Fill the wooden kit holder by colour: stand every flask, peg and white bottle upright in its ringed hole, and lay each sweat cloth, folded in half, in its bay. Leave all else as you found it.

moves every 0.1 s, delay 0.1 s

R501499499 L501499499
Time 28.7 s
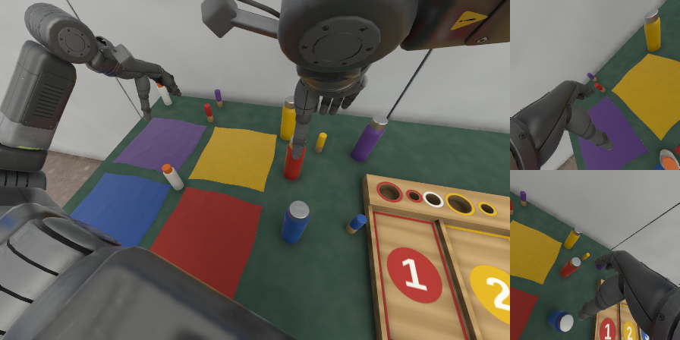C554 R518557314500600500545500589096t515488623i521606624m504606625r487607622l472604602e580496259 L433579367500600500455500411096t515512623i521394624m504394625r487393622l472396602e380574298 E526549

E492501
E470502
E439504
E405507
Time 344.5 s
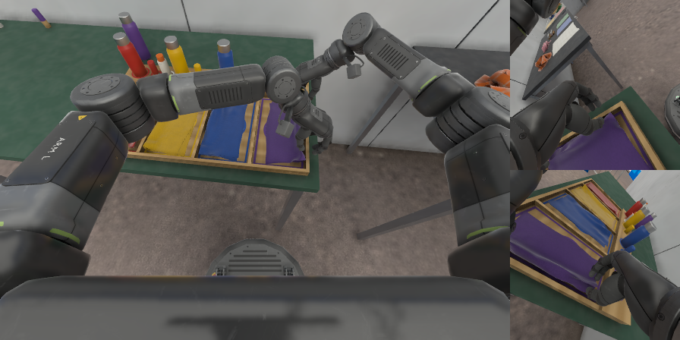C562 R536614376499600500401499513020t515530624i524565625m506565625r490540566l479539559e591565305 L536613328500600500401500513020t515471624i524436625m506435625r490460566l478461559e437565316 E500557

R501471498 L497473500
R503460497 L494462500e496478503
R508458494500502499500e510479498 L487458501501498500500
R512465491500505499500e515482494 L480464502500495500500
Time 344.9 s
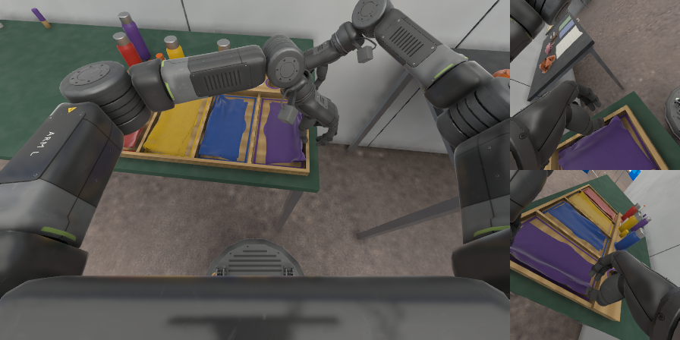C562 R537602375499600501401499513020t515530624i524565625m506565625r490540566l479539559e592560304 L535602328500600500401500513020t515471624i524436625m506435625r490460566l478461559e436558316 E500557

R511476492500509500500e517489490 L476473504500491500500
R509485494500513501500e517493490 L473481505500487500500
R509490494499515500500e518495487 L471488506500485500500
R510491493499516500500 L470491506500484500500
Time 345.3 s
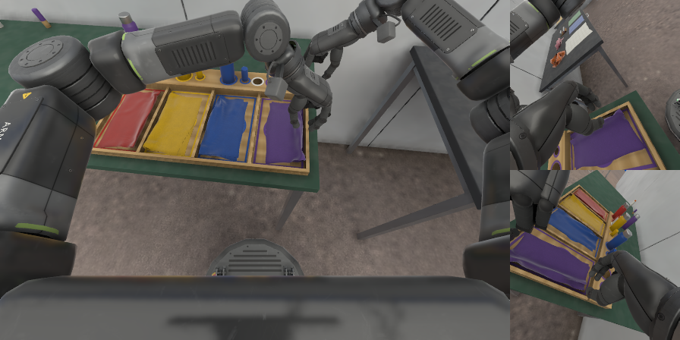C562 R542592372500600501403499525020t515530624i524565625m506565625r490540566l479539559e600554301 L526591330500600500400500501020t515471624i524436625m506435625r490460566l478461559e426551316 E500557

R510491493500516500500 L469493505500484500500
R510492493500516500500 L469495505500485500500
R510493493500516500500 L469496506500485500500
R510494493500516500500 L469496506499485500500
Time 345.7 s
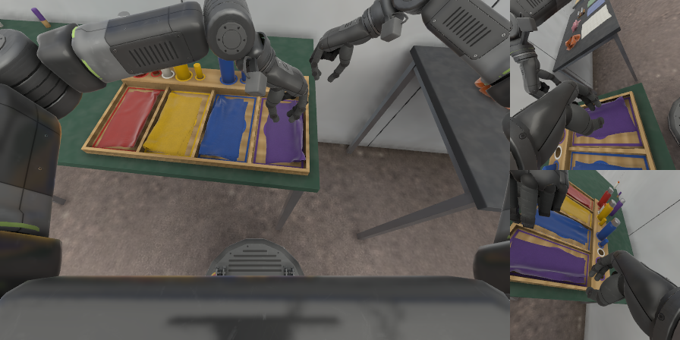C562 R548588369500600500413500550020t515530624i524565625m506565625r490540566l479539559e609552293 L512588333500600500403500475020t515471624i524436625m506435625r490460566l478461559e411547311 E500557

R511494493500516500500 L469495506500484500500
R512495492500516500500 L469495506500484500500
R511495492500515500500 L469496506500485500500e477493487
R511495492500515500500 L469496506500485501500
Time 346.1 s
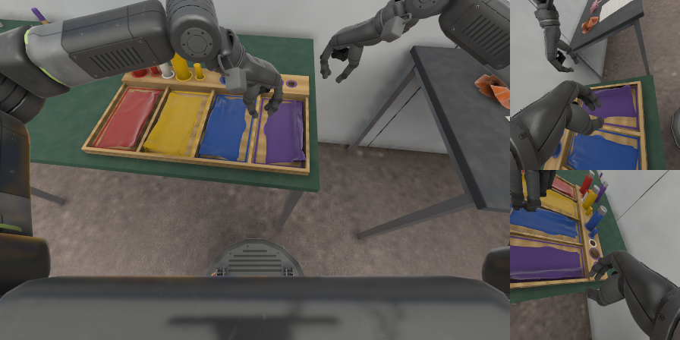C562 R552586367500600500426500567020t515530624i524565625m506565625r490540566l479539559e613551289 L501586336500600500410500456020t515471624i524436625m506435625r490460566l478461559e403546308 E500557

R512495493500516500500 L468495506500484501500
R512496493500516500500e510493487 L469495506500484500500
R511496492500516500500 L469496506500485500500
R511495492500516499500 L468496505500485500500
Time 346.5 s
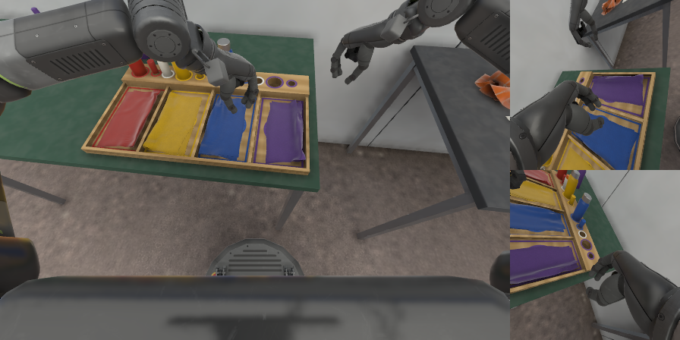C562 R557585364499600500443499582020t515530624i524565625m506565625r490540566l479539559e618549283 L488585339500600500423500436020t515471624i524436625m506435625r490460566l478461559e393544302 E500557

R512496492500516499500 L469496505500484500500
R512496493500515500500 L469495506500484500500
R512495493500516500500 L469496506500485501500
R512495492500516500500 L469496506500485501500
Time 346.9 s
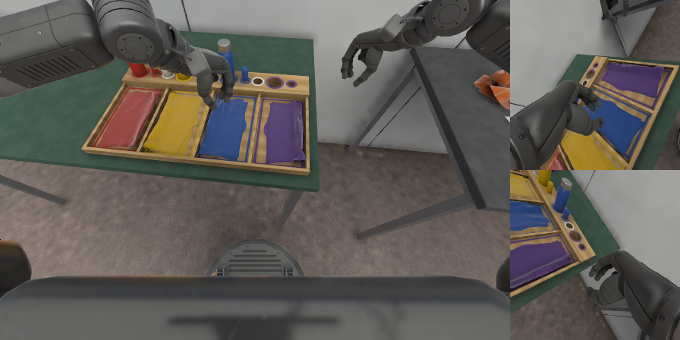C562 R563584361499600500466499594020t515530624i524565625m506565625r490540566l479539559e622547278 L473583343500600500442500419020t515471624i524436625m506435625r490460566l478461559e384543294 E500557

R512495492500516500500 L469495506500484500500
R511496493500516500500 L469495506500484500500e489496487
R511496493500515500500 L470496506500485500500e488495486
R512496492500516500500 L469496506500485500500
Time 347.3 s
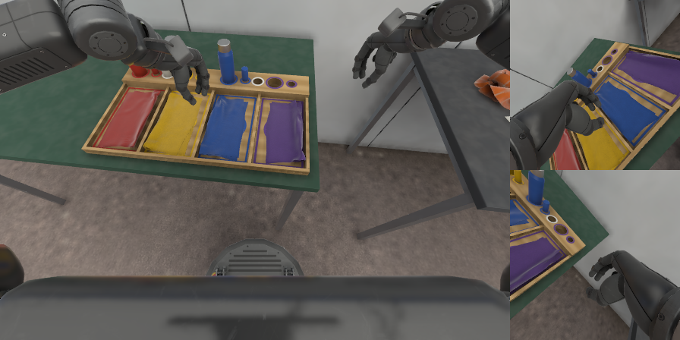C562 R567582359499600501486499599020t515530624i524565625m506565625r490540566l479539559e623547276 L462582345500600500459500409020t515471624i524436625m506435625r490460566l478461559e380543290 E500557

R512495492500516499500 L470495505500484500500
R512495493499516499500 L469495506500484501500
R512495493499515500500 L469496506500484501500
R511496493500515500500 L471496506500485500500
